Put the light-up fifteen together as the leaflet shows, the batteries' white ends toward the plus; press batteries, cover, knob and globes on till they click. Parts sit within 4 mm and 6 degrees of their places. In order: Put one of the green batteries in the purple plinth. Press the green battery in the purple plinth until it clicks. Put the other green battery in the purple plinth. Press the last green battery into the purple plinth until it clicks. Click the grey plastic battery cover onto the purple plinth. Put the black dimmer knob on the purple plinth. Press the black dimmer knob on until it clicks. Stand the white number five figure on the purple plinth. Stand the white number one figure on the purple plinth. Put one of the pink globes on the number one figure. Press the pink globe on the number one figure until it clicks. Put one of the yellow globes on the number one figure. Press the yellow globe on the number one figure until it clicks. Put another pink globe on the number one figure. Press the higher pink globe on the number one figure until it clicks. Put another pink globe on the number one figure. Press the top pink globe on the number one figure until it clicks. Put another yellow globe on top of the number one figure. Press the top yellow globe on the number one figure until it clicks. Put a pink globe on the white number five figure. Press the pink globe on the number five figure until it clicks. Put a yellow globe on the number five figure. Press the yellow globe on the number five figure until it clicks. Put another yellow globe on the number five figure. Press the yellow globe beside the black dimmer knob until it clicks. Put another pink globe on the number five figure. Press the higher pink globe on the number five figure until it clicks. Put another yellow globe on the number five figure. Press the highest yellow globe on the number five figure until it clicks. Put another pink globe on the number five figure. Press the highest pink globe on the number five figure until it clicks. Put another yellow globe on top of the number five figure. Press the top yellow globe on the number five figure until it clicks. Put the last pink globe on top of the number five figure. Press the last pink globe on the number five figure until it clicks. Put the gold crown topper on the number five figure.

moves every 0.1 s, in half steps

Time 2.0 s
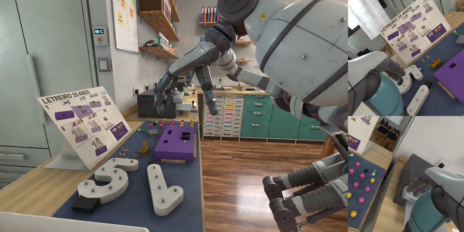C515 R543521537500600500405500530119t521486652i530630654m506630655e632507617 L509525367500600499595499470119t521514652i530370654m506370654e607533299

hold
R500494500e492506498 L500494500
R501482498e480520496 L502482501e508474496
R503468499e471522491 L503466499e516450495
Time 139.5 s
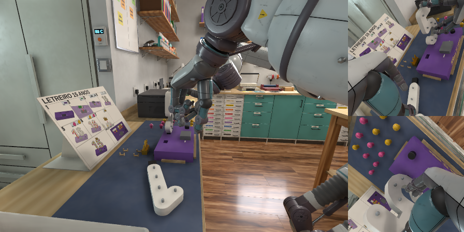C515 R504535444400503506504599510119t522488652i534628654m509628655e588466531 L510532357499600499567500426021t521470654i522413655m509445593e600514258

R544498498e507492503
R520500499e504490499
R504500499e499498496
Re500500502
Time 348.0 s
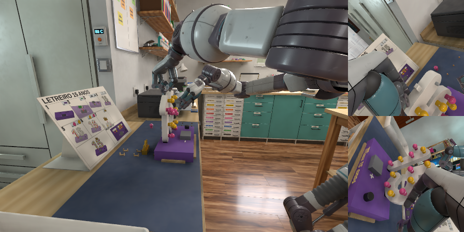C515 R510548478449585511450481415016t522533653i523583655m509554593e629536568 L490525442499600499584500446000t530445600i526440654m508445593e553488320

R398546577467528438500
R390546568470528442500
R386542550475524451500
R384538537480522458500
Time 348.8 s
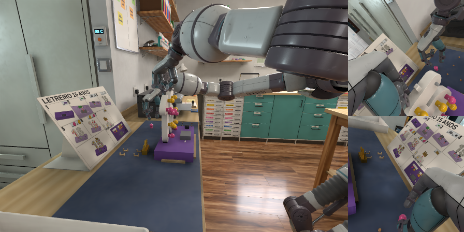C515 R468567493511598482421498439016t522533653i523583655m509554593e590534537 L490525442499600499584500446000t530445600i526440654m508445593e553487321

R482560499
R496544503
R500524502
R500510500
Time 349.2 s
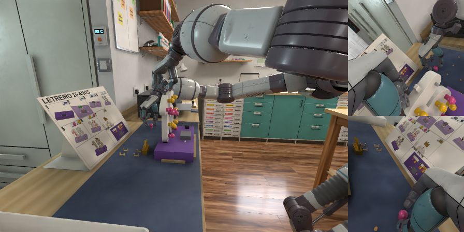C515 R466576494511598483420498440016t522533653i523583655m509554593e589538535 L490525442499600499584500446000t530445600i526440654m508445593e553487320

R500504498
hold
hold
hold
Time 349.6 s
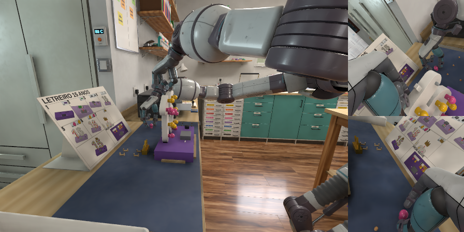C515 R466577493510598483420498440016t522533653i523583655m509554593e589539535 L490525442499600499584500446000t530445600i526440654m508445593e553487320

R502502500
R504502499502502500500
hold
hold
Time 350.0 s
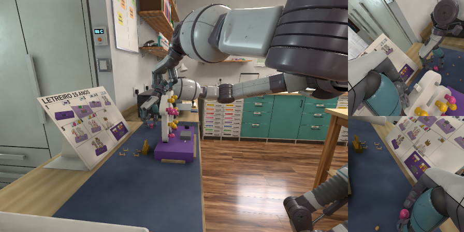C515 R466577493510598484420499441016t522533653i523583655m509554593e590539535 L490525442499600499584500446000t530445600i526440654m508445593e553487320

hold
Rt500504500i500497500
Rt500505500i501496500
hold
Rt500504500i501496500
Rt500504500i500496500
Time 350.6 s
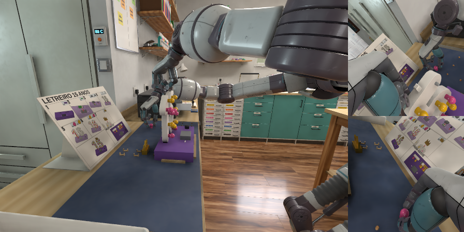C515 R466577493510598484420499441009t522538653i524579655m509554593e590539535 L490525442499600499584500446000t530445600i526440654m508445593e553487320

Rt500504500i500496500
Rt499500500i499500500
Rt500505498i501495498m500500498
Rt501511497i502490497m500499496
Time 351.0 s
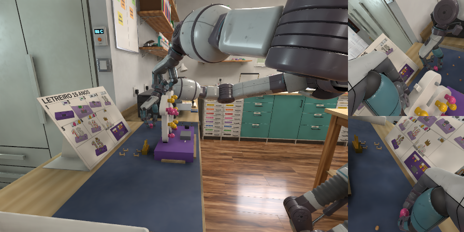C515 R466577493510598484420499441007t521539653i523578655m509554593e590539535 L490525442499600499584500446000t530445600i526440654m508445593e553487320

Rt501515496i502486496
R500494500m500500496
R500480500i502486496m500500496
R517462504503498504500t502513496m500500496
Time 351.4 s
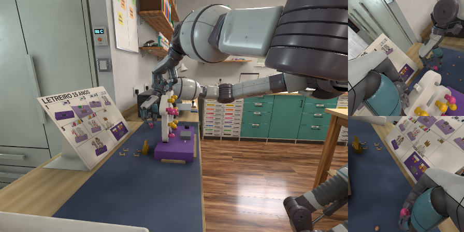C515 R466576493511598484420499441004t521541653i524577654m509554589e589538536 L490525442499600499584500446000t530445600i526440654m508445593e553487320

R546448510508494513500m500500496e544490556
R577448515513488522500m500500496e578498584
R602460518517484532500e605506596
R615472514519482538500m500500496e623508598
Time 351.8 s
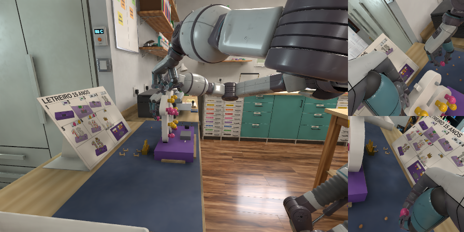C515 R480565497495600494425493435004t521541653i524576655m509554583e604538551 L490525442499600500584500446000t530445600i526440654m508445593e553487320

R619472501525478545500e630502593
R618466489532474552500e631494582
R611456470535470560500m500501498e620488566
R600446448537468563500e602482550
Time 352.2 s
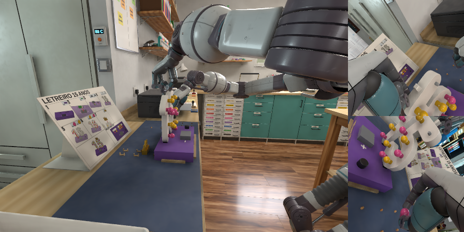C515 R502557496457589513442484420004t521541653i524576655m509554580e632536569 L490525442499600500584500446000t530445600i526440654m508445593e553488320

R584438423538468565500
R565432404540468565500
R543430393537470563500
R524430387535472560500
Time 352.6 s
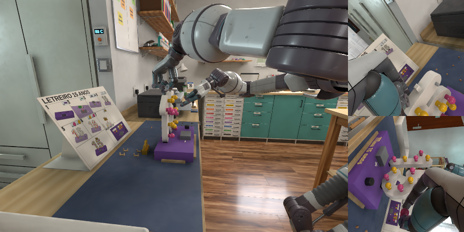C515 R515541477418554520469489405004t521541653i524576655m509555579e641537572 L490525442499600499584500446000t530445600i526440654m508445593e553488320

R503436393530474552500
R484442403527478545500
R471462435516486530500
R468484472508494513500
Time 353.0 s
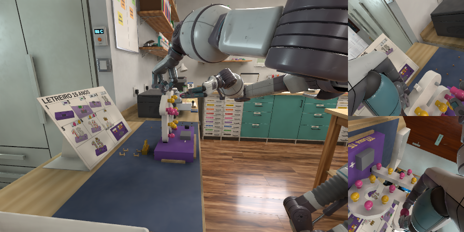C515 R512528457403522514486500401004t521541653i524576655m509555579e629543565 L490525442499600499584500446000t530445600i526440654m508445593e553487320

R477498497
hold
hold
hold
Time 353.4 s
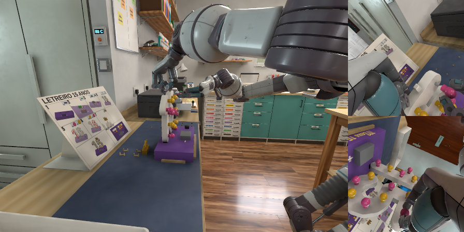C515 R509528457403520513487501401004t521541653i524576655m509555579e627543564 L490525442499600499584500446000t530445600i526440654m508445593e553487320

R500500498
R498502500500496500500
R496502503500492500500
R495500505500488500500
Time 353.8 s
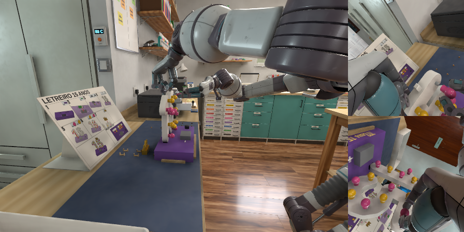C515 R509528457403520511489501401004t521541653i524576655m509555579e628542565 L490525442499600499584500446000t530445600i526440654m508445593e553488320

R495500507500486500500
R491500505500488500500
R484500504
R484500502
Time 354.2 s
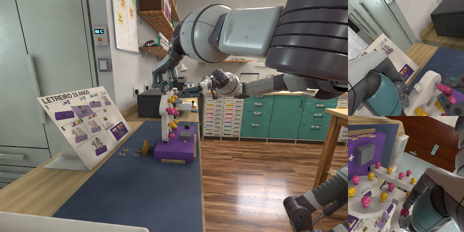C515 R507528458402520503497501400004t521541653i524576655m509555579e629538568 L490525442499600499584500446000t530445600i526440654m508445593e553487320

R490500501
Rt503513496m500501500
hold
hold
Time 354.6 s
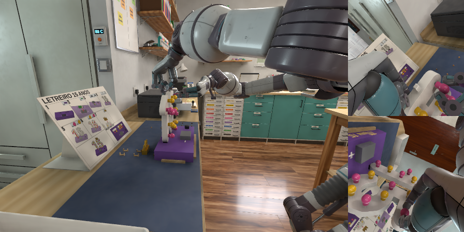C515 R506528458402520503497501400004t522541653i524577655m509555579e629537567 L490525442499600499584500446000t530445600i526440654m508445593e553487320

hold
Rt501509498i501490497
Rt500503499i500497499
Rt500499500i500501500
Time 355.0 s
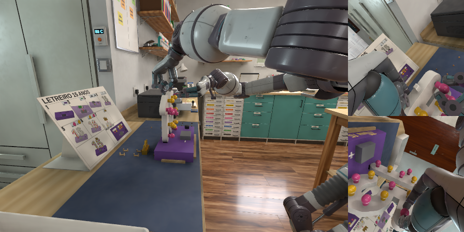C515 R506528458402520503497501400005t522541653i524577655m509556579e629537567 L490525442499600499584500446000t530445600i526440654m508445593e553488320

hold
Rt500499500i500501500
hold
Rt501497500i500503500
